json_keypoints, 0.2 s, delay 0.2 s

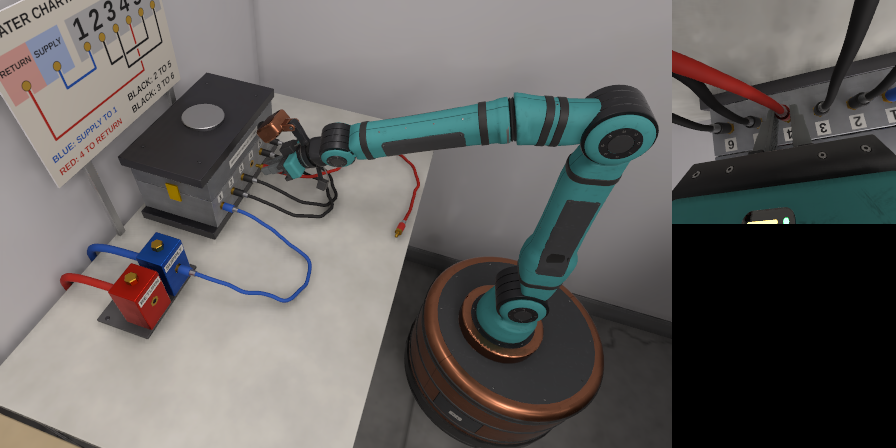R 779 -258 74, 74 -33 -58, 41 91 0, 17. Camera 741 577 821, -12 -64 -76, -99 11 6
{"arm": {"points": [690.0, -217.8, 143.4, 771.6, -275.0, 74.0, 787.0, -240.8, 74.0]}}

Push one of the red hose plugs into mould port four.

{"arm": {"points": [701.6, -222.7, 144.2, 786.8, -272.0, 74.8, 795.0, -253.7, 74.8]}}
